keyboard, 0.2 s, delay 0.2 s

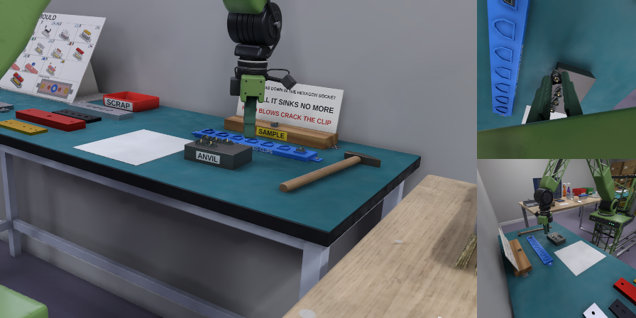R 35 285 1074, 0 100 0, 4 0 -100, 19. Camera 338, 1 30 95, 100 -5 0

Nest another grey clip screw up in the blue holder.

> d22 f7 w18 q14 x2
